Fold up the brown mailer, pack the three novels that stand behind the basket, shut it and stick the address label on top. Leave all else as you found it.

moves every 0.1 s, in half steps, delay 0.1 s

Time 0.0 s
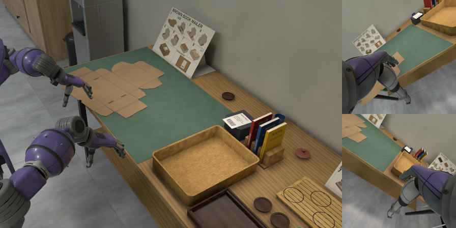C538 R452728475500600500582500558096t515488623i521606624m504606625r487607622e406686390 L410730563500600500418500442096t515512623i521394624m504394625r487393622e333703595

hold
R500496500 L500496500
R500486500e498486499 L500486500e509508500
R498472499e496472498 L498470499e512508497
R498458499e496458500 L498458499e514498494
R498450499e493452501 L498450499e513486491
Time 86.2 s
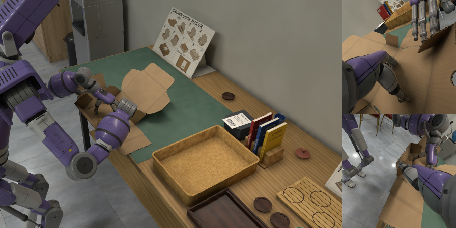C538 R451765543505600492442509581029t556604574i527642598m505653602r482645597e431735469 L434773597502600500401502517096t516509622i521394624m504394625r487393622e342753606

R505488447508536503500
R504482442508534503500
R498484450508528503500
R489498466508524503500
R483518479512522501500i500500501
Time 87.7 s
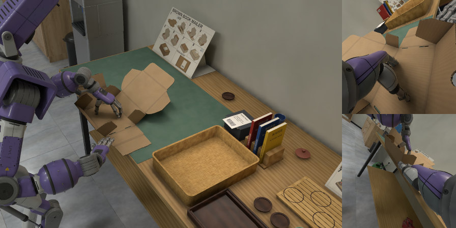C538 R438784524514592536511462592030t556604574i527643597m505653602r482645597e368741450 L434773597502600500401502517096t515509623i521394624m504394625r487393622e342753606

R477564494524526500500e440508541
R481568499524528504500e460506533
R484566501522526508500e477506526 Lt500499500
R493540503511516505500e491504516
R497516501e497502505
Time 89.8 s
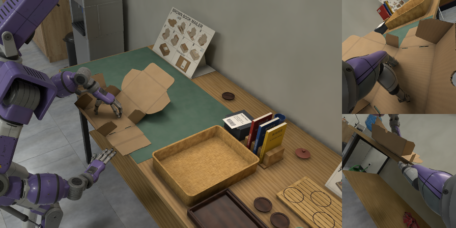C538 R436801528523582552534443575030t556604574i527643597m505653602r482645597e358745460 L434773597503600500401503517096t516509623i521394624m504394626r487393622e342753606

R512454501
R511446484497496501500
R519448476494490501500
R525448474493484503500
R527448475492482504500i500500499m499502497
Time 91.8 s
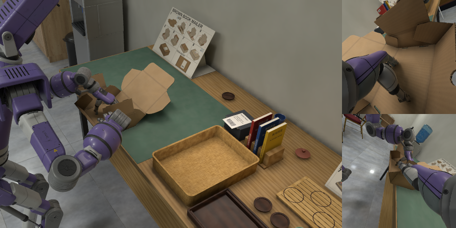C538 R448754538495599515470485594030t556604574i527643597m504655600r482645597e427716445 L434773597502600500401502517096t516509623i521394624m504393625r487393622e342753606

R479508548492488497500
R481516545487488494500m501501499
R484522537486490493500m501500500
R489516524489494495500
Lm501502500
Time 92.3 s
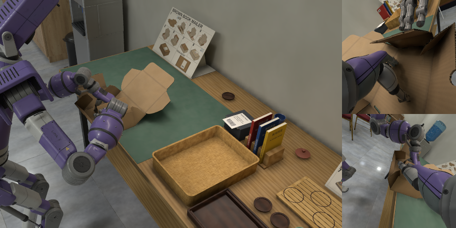C538 R443757550498600505461494592031t556604574i527643597m505655600r482645597e434724458 L434773597502600500401502517096t516509622i521394624m504393625r487393622e342753606

Rm501499502
R500502500m500499502
Rm500498502
Rm500498502
hold
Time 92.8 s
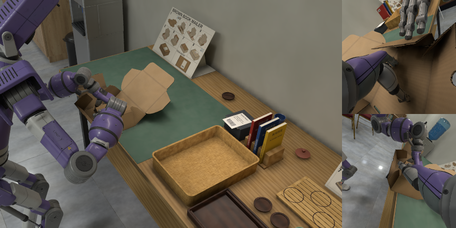C538 R442758551498600504460496592030t556604574i527643597m505655601r482645597e434725460 L434773597502600500401502517096t516509622i521394624m504393625r487393622e342753606

Re493514507
Re480536518
Rm500498503e471550528
Re467556533 Lm501503501
Re467552538
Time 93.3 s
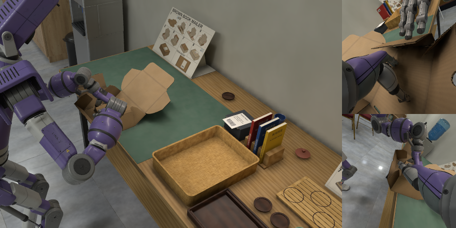C538 R442758551498600504460496592030t556604574i527643597m504655601r482645597e431731462 L434773597502600500401502517096t516509622i521394624m504393625r487393622e342753606

Rm501499501e477538530
Rm501498502
hold
Rm500498501
Rm500497502
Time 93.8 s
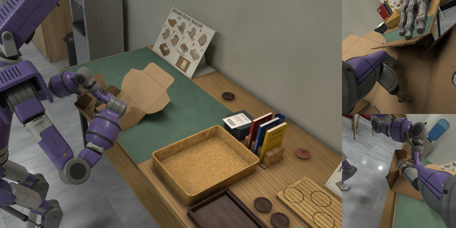C538 R442758551498600504460496592030t556604574i527643597m505654601r482645597e426739468 L434773597502600500401502517096t516509622i521394624m504393625r487393622e342753606

Rm500497503
R502500497500500500500m500496504
R514490473506504502500
R529480444513510506500 Lm500503501
R534484426517516507500m501497504
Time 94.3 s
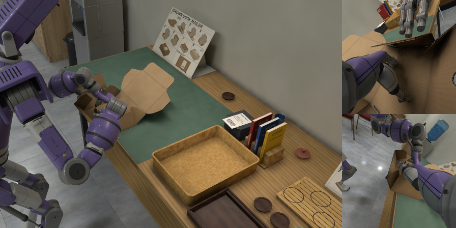C538 R443757549498600506461494592029t556604574i527643597m504653602r482645597e425738466 L434773597502600500401502517096t516509622i521394624m504393625r487393622e342753606

R532494425520520506500m501498503e442494436
R528512432521524505500m501498503e426508449
R523526438521526505500m500500501e418516463
R520540443521528505500m499503497
R516546445519528504500m499504496
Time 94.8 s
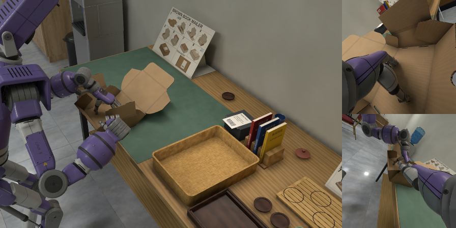C538 R450757532495597524479475595028t556604574i527643597m505649606r482645597e410738451 L434773597502600500401502517096t515509622i521394624m504394625r487393622e342753606

R508548452515524503500
R498544460509518501500
R483536469497510501500
R468528473484502501500 Lm501503501
R456524479479496502500
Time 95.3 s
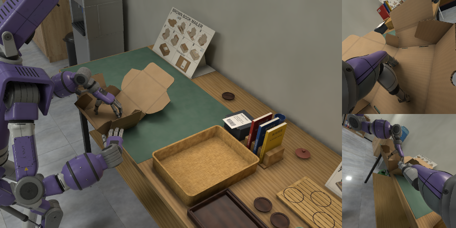C538 R451768521498593535497464593030t556604574i527643597m504654602r482645597e392741449 L434773597502600500401502517096t515509622i521394624m504394625r487393622e342753606

R449522489480492501500
R436524509483490500500
R420528528486490500500
R415530539486492503500e461508507
R413534545486494503500
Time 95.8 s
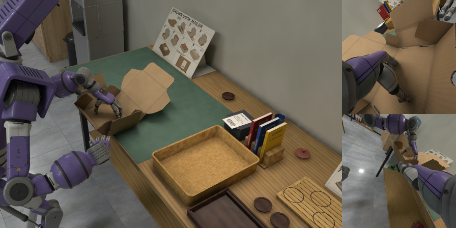C538 R436774520496598520492480598030t556604574i527643597m504654602r482645597e384738445 L434773597503600500401503517096t515509622i521394624m504394625r487393622e342753606

R427532554491496499500
R441528557497496493500
R467516541502496494500
R486506517502498497500
hold
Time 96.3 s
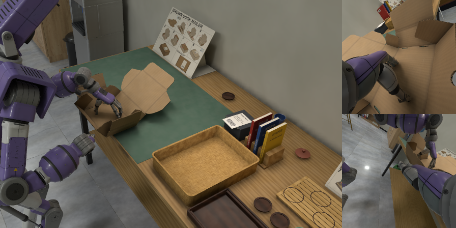C538 R419782532498599513487487598030t556604574i527643597m504654602r482645597e376742449 L434773597503600500401503517096t516509622i521394624m504394625r487393622e342753606

hold
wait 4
Lm500503500
hold
hold
R512484508
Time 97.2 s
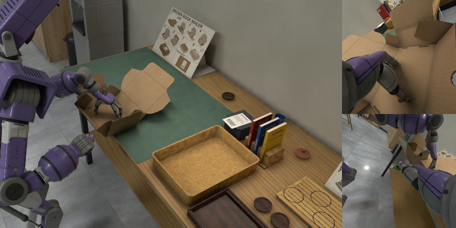C538 R419782532498599514487486598030t556604574i527643597m504654602r482645597e376742449 L434773597502600500401502517096t515509622i521394624m504394625r487393622e342753606

R525466517
R534460521e547516520
R533466523
R531472522
R525480520 Lt500499500m501503501
